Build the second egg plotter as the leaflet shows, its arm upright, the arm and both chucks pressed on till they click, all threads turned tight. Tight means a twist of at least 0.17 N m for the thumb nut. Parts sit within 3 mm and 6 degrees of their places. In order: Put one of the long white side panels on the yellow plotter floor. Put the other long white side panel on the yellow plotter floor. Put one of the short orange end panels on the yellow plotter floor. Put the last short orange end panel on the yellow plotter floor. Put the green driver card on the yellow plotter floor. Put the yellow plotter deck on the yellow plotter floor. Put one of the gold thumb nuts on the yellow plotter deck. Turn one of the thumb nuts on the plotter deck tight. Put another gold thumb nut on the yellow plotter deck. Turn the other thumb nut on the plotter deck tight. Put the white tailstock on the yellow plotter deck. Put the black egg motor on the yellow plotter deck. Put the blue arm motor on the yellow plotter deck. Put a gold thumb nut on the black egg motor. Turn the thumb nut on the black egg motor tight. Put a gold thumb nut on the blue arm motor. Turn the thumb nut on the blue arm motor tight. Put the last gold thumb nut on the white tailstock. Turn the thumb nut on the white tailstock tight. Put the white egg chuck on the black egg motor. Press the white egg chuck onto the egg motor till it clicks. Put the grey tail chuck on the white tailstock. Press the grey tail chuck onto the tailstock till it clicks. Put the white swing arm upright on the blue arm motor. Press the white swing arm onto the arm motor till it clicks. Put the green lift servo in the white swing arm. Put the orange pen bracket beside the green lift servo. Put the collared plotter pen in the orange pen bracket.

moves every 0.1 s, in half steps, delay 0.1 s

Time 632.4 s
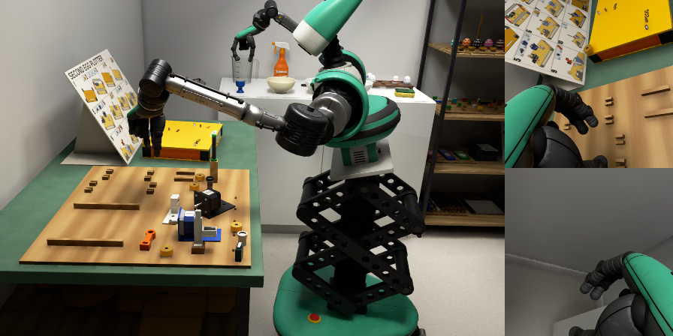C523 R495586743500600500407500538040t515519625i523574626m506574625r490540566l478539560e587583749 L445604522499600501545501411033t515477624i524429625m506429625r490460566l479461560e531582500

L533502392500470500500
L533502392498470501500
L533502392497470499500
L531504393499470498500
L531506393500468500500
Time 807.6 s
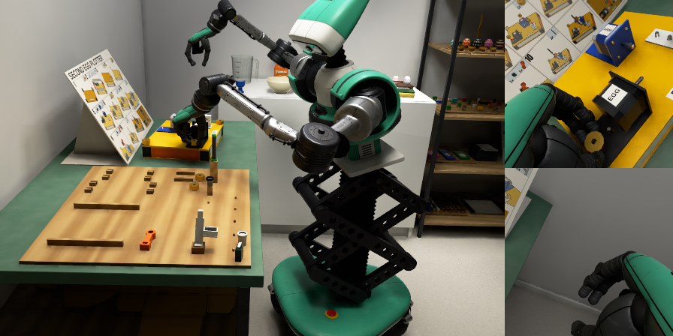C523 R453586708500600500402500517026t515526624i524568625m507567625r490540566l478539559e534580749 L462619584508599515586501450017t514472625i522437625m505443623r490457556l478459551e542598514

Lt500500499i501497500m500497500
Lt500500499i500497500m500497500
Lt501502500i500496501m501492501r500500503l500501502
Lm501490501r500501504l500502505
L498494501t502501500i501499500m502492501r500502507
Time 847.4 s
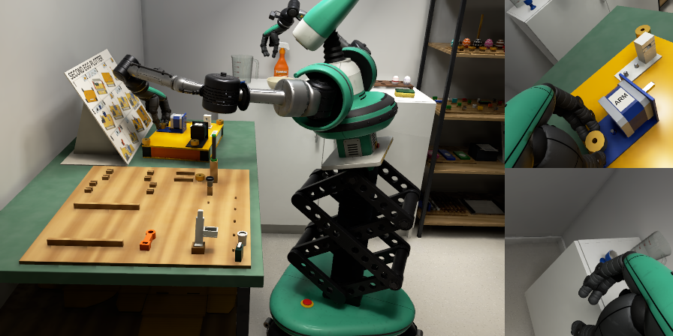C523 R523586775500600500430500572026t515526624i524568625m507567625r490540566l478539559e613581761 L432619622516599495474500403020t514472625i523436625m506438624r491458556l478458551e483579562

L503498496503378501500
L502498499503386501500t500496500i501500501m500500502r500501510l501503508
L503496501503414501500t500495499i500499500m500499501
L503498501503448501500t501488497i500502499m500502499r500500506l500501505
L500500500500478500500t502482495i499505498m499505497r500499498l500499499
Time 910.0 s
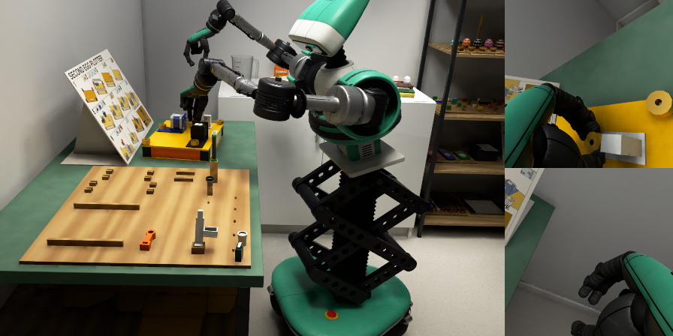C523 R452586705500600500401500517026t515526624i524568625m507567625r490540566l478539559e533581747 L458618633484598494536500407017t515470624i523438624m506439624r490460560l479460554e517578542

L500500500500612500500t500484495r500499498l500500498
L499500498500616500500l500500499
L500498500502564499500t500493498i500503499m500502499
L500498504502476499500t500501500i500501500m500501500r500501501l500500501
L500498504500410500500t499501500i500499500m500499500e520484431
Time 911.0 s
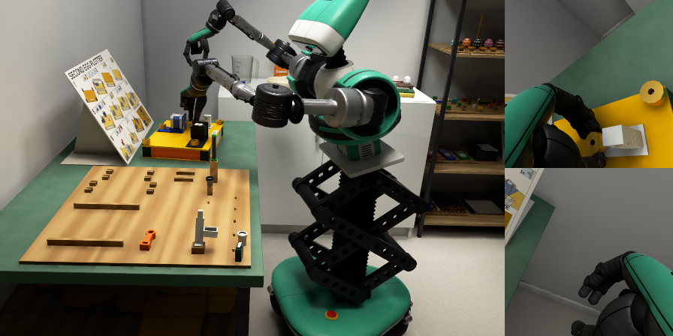C523 R452586705500600500401500517026t515526624i524568625m507567625r490540566l478539559e533581747 L457619633484598494536500407023t515473624i524435625m507436624r490460558l478459553e517579542

L501498502500474500500t501490498i500502499m500501500r500500505l500501504
Lt502484496i499505498m499504498r500499498l500499498
L500498500500502500500t502481495i499506499m499506498r500500497l501500497
L499498503500504500500i499505499r500500497l501499497
L499498503500512500500t502483495i500505499r500500497l501499498
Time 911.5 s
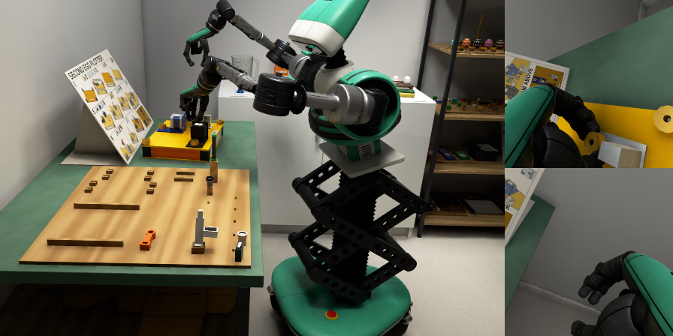C523 R452586705500600500401500517026t515526624i524568625m507567625r490540566l478539559e532581747 L458619633486599490560501420017t514470624i523438624m506439624r490459563l479461556e517574543

L499498503500546500500m500503499l500500498
L500500500500580500500r500500497l500500498
L500500500500602500500l500500498
L500498500500608500500r499499497l500499498
L500500500499612498500l500499498e474534566
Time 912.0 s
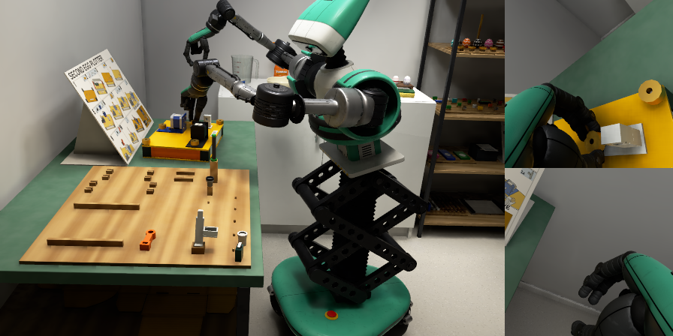C523 R452586705500600500401500517026t515526624i524568625m507567625r490540566l478539559e533581747 L458618633482598497519500402016t515470624i524437625m506439624r491460559l479460553e516582543

L500500500499616498500t501485496
L501498502502564499500t500493498i499503499m500501499l501500500
L502498504502476499500t500501500i500501500m500501500r501501501l500501501e507496478
L502498504500412500500t499501500i500499500m500499500
L502498504500392500500t499501500i500498500m500498500
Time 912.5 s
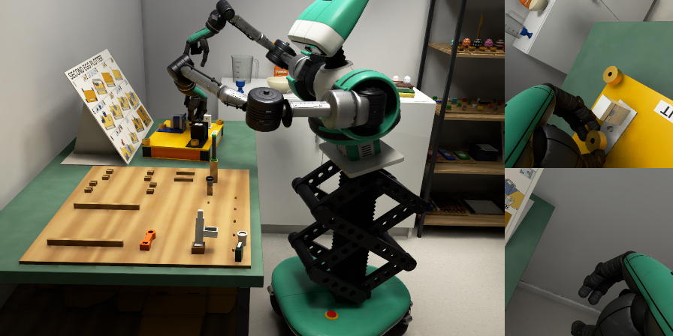C523 R451586706500600500401500517026t515526624i524568625m507567625r490540566l478539559e532581747 L457618633483598506464500407017t515471624i524437625m506439623r490459557l479459552e513586553

L501498506503390501500m500498500e522448452
L501498506503392501500
L500498504503404501500i500501501m501500502r499500508l501501507
L499498503503438501500t502494499i500500501m501499501
L499498503500474500500t502488497i499503499m500502499r499499504l500500504
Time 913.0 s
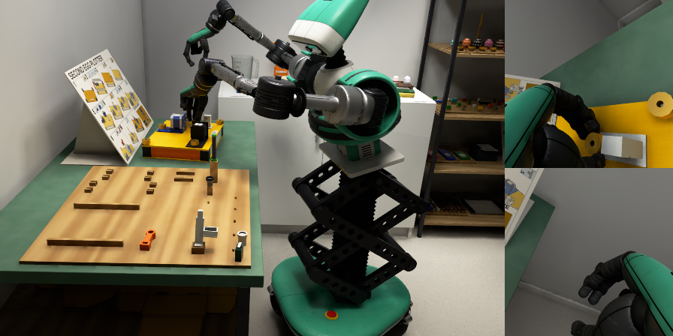C523 R452586706500600500401500517026t515526624i524568625m507567625r490540566l478539559e533581747 L457619633485599492551501414022t513473624i524435625m506437624r491460559l479461554e517575542

Lt503481495i499506498m499505498r500499498l500499498
L501498502t504481495m499505498r500500497l501500497
Lt504482495i500504499m500504499r500500497l501499498
Li499505498r500500497l501499498
Ll500500498
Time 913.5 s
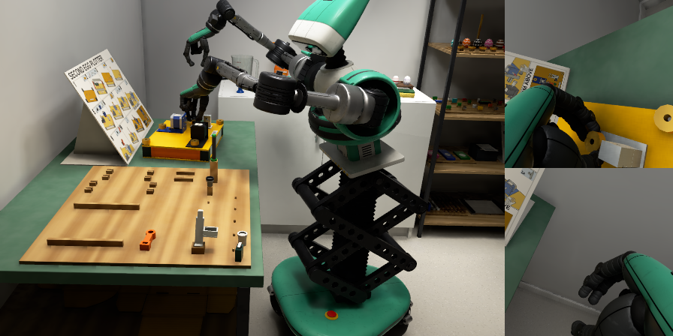C523 R452586705500600500401500517026t515526624i524568625m507567625r490540566l478539559e532581747 L458619633486599490561501420017t513470624i523438624m506439624r490459562l479460556e518573543

L500498504500524500500i499505499r500500497l500500498
L502498504500562500500l500500498
L502498504500590500500r500499497l500499498
L501500502499604498500t502483495l500499498
L501500502499610498500t501484496
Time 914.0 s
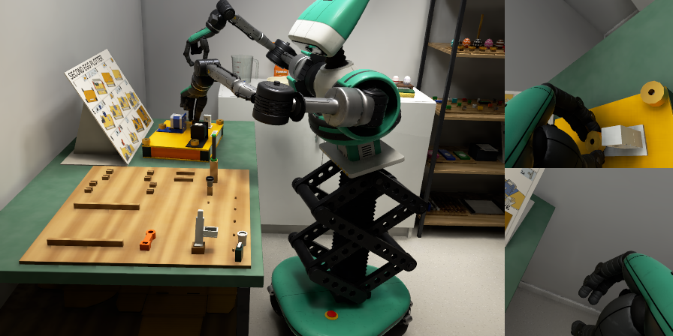C523 R452586705500600500401500517026t515526624i524568625m507567625r490540566l478539559e532581747 L457619633482598496522500402016t514470624i523438625m506440624r490459558l479459552e517579542

L501500502499616498500t501485496i500505498m500502499r500499499l500499499
L501498502502606499500t500489497i500503499
L502498504502532499500t500497499i500501500m500501500e492502527
L503498505502446499500t500501500i499500500m500499500r500501500l500501501
L505498504500398500500t500501500i499499500m500498500
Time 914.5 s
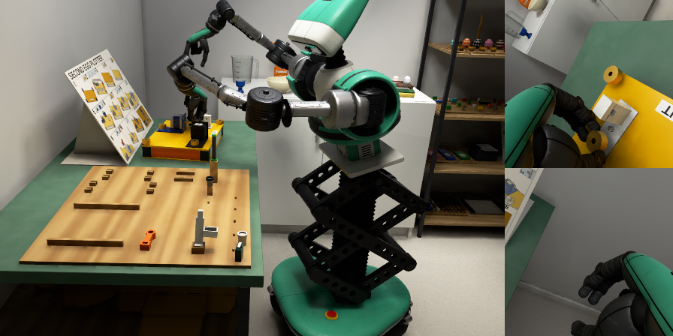C523 R451586706500600500401500517026t515526624i524568625m507567625r490540566l478539559e532581747 L457618633483598506462500407018t515471624i524437625m506440624r490458556l478458551e512587555

L505498504502390499500t500501500i500498500m500497500e525460437
L503498505503394501500i500498500
L501498506503396501500t502499499i500499500
L498498505503416501500t502496499i500499500m500498501r500501509l501502508
L499498503500452500500t502491499i500502500m500500501r500501508l501501507e503464510
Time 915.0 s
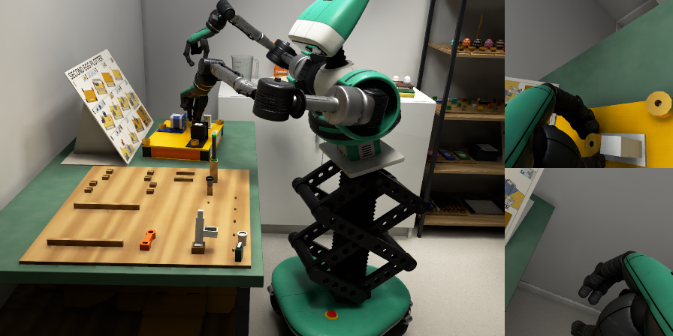C523 R452586706500600500401500517026t515526624i524568625m507567625r490540566l478539559e533581747 L458619633485598492550501413023t513474624i523435625m506437624r490459557l478459552e517577542

L498498501500484500500t503485497i500505499m500503499r500500504l501500503
Lt503480495i500507498m500507498r500499498l501499498
L499498503500502500500r500500497
L500498504500504500500t503481495i499505499r500500497l500500498
L500498504500526500500r500500497l500500498
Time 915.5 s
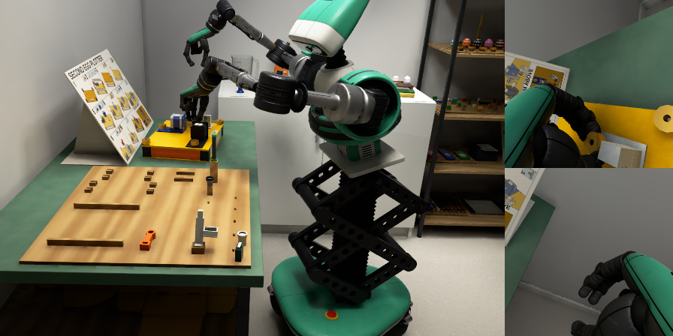C523 R452586705500600500401500517026t515526624i524568625m507567625r490540566l478539559e533581747 L458619633486598490560501420017t513471624i523438624m506439624r491460561l479460556e518573543

L502498504499562498500l500500498
L501500502499590498500t503484495i500504499m500503499r499499497l500499498
L501500502500604500500t502486496i500503499m500502499l500499498
L501500502500610500500t501489497i500502499m500501500l500499498
L501500502499616498500t500491497r500499499l500499498
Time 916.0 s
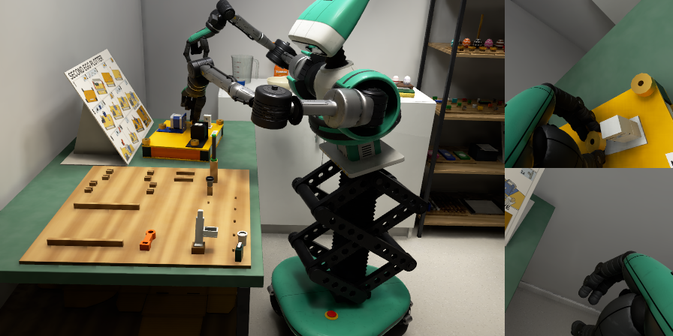C523 R452586705500600500401500517026t515526624i524568625m507567625r490540566l478539559e533581747 L457618633482598500503500400017t515470624i523438625m506439624r490459557l478459553e516582543

L501500502501604497500t500493498i500502499m500501500
L500498504502530499500t500498500i500501500m500501500l500500501
L501498506502446499500t499500500i500500501m500499500r500501501e514494454
L504498503500398500500t499500500i500499500m500498500
L505498504502390499500t500501500i500498500m500497500
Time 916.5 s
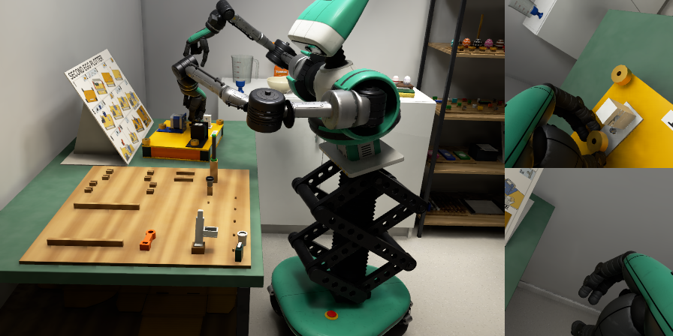C523 R451586706500600500401500517026t515526624i524568625m507567625r490540566l478539559e533581747 L457618633482598503479500402020t514472625i524437625m506439624r490459557l478459553e513587551

L503498505503392501500t502501500i500498500m500497500e520446460
L499498507503394501500i500498500
L498498505503416501500t501496499m500499501r500501508l501502507
L499498503500454500500t501490498i500502499m500502500r500500507l501502506
L500498500500484500500t502483496i499505499m500505499r500500503l501501503
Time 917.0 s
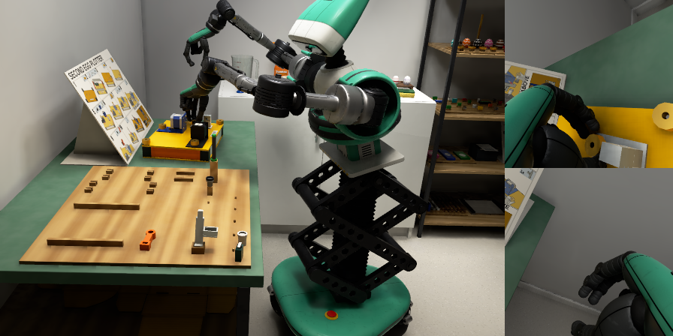C523 R452586706500600500401500517026t515526624i524568625m507567625r490540566l478539559e533581747 L457619634485599491558501419025t514475625i524434625m506436625r490460562l479460556e517575543

L500498500500498500500t502478494i499508498m500507497r500499497l500500498
L499498503500502500500t502480494r500500497l501500497
L497498504500504500500r500500497l501499498
L499498503500526500500r500500497l501499498
L499498503500562500500l500500498
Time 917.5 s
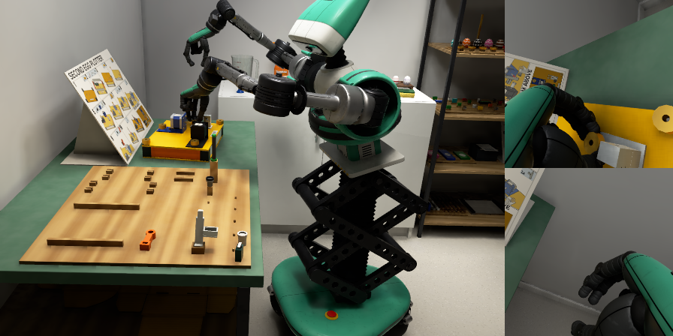C523 R452586705500600500401500517026t515526624i524568625m507567625r490540566l478539559e533581747 L458619633485598491559501419017t515471624i523439624m507439624r490460561l479460555e517574543

L499498503499592498500r500499497l500500498
L498498501499604498500l500500498e485550526
L498498501500610500500t501482495l500499498
L498498501500614500500r499499498
L499498503502604499500t499487496i499504499m499504499r500499499
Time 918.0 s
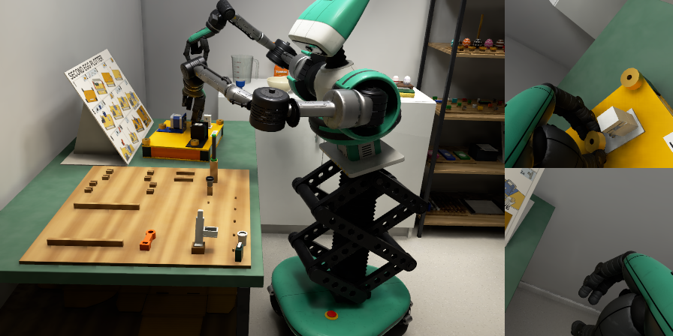C523 R452586705500600500401500517026t515526624i524568625m507567625r490540566l478539559e533581747 L457619633482598502483499401017t516470624i523438624m507439624r490459557l479460552e515584546

L500498504502530499500t499496499i500502500m500501500r500500501e492500527
L501498506502446499500t499501500i500501500m500499500l500501501
L503498505502398499500t499501500i500499500r500501501
L501498506503390501500m500498500e525458437
L501498506503392501500
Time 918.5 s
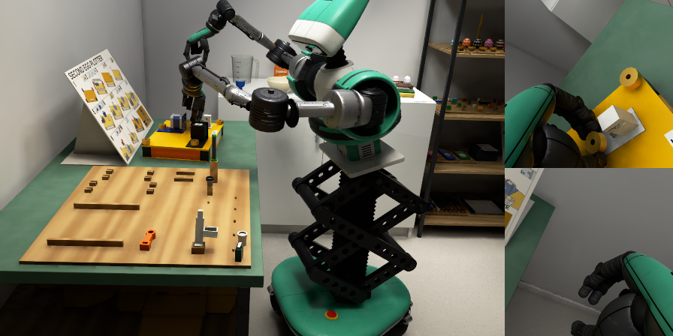C523 R452586705500600500401500517026t515526624i524568625m507567625r490540566l478539559e533581747 L457619633482598500498500400021t516473625i524437624m506438624r490459558l478460553e514585547

L501496506502394499500
L500496504503416501500t500497499i500497501m500498501r500501508l501501507
L500496504501454502500t501491498i500499500m500500501l501501506
L499498503500484500500t501485497i500503500m500503500r500500504l501500503
Lt502480494i499507498m499507497r500499498l500499498
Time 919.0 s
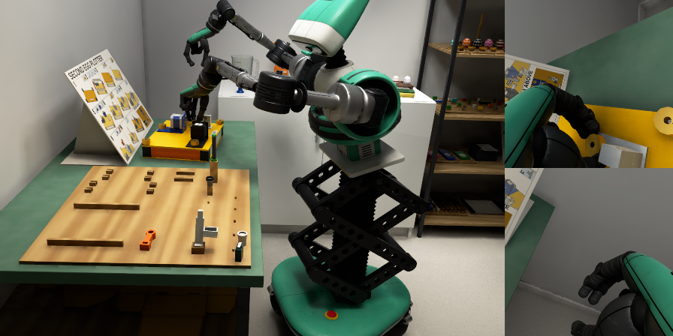C523 R452586706500600500401500517026t515526624i524568625m507567625r490540566l478539559e533581747 L457619633485598490560501420023t515474624i523435625m506436625r490460565l479461558e517573543

Lt502481495r500500497l501500497
L499498503t502481495i499505499m500505498r500500497l501500498
Lr500500497l501499498
L499498503500506500500l500500498
L499498503500538500500r500500497l500500498e498516496
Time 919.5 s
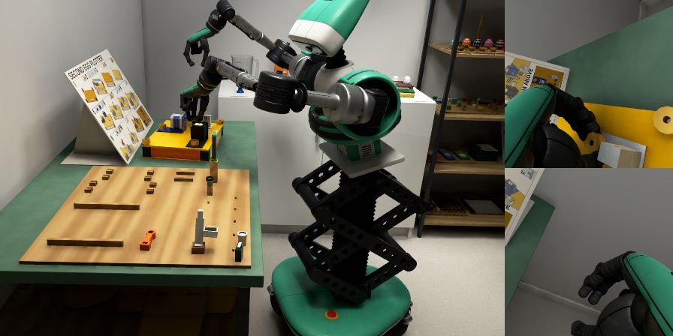C523 R452586705500600500401500517026t515526624i524568625m507567625r490540566l478539559e533581747 L458619633486598490561501420017t515471624i523439625m506439624r491460560l479460555e518572543

L501500502499574498500t501484496i500503499m500503499l500500498
L501500502500598500500t501486496r499499498
L500500500500606500500t500488496i500502499m500502499
L498500501502610499500t500490497i500501499m500501499r499499499l500499499
L498500501501616497500m500501500r500499499
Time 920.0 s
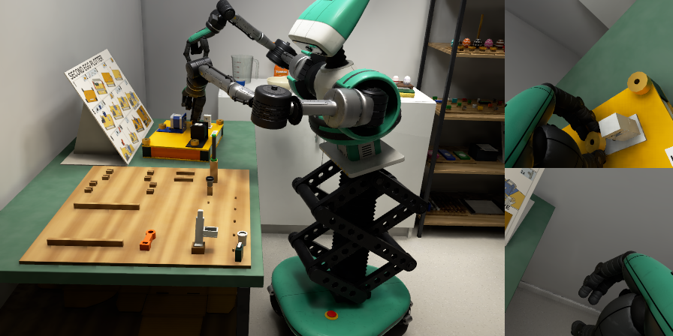C523 R452586705500600500401500517026t515526624i524568625m507567625r490540566l478539559e533581747 L458618633482598500497500400017t516470624i524437625m506438624r490459558l479460552e516582544

L501500502501586497500t499495499i500502500m500501500
L500498504502504499500t499499500i500501500m500501500r500500501l500501500
L501498506500428500500t499501500i499500500m500499500r500501501l500501501e518488441
L503498505500394500500t499501500i500499500m500498500
L503498505502390499500t500502500i500498500m500497500
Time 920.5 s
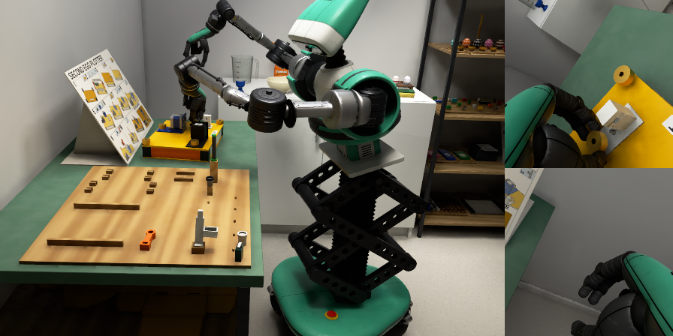C523 R452586705500600500401500517026t515526624i524568625m507567625r490540566l478539559e533581747 L457619633482598502485499401020t515472625i524437625m506438624r490459558l478460552e513586550

L501498506503392501500e519440467
L501498506503398501500t500498500i500500501m500500501r500500506l501501506
L499498503503428501500t500494499i499500500m500499501r500500508l501501507
L499498503501464502500t500489498i499502500m500502500r500500505l500500505
L500498500500490500500t502483496i499505498m500505498r500499499l500499499
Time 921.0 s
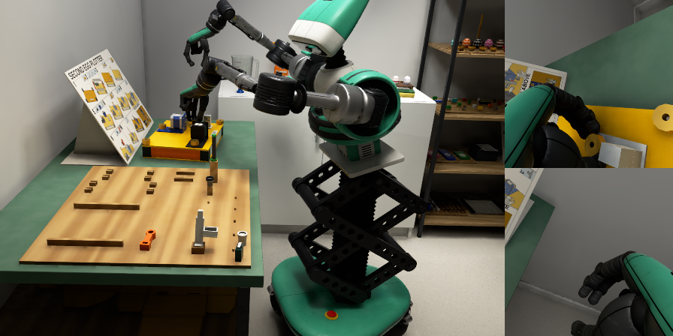C523 R452586706500600500401500517026t515526624i524568625m507567625r490540566l478539559e533581747 L457619633486599491559501419023t514474625i523435625m506436625r490460564l479461558e517574543

L501498502t502480494i499507498m500507497r500500497l501500497
L499498503500504500500r500500497l501499497
L498498505500506500500t502482495i500506499r500500497l501499498
L500498504500536500500l500500498
L501498502499572498500r500500497l500500498
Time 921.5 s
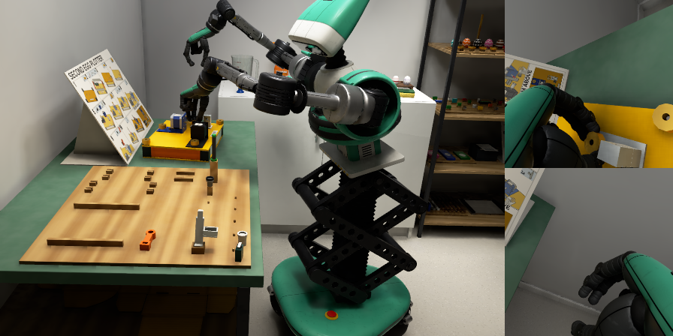C523 R452586705500600500401500517026t515526624i524568625m507567625r490540566l478539559e532581747 L458619633485598491558501418017t514471624i523439625m507439624r490459561l479460555e518573543

L501498502499598498500t503483495i499504499r500499497l500500498
L501498502500606500500t502486496i499503499m499502500l500499498
L501498502500610500500t501489497i499502499m500501500r500499498l500499498
L500500500501616497500t500491497i500502499r499499498
L501500502501586497500t500495499m500501500r500499499
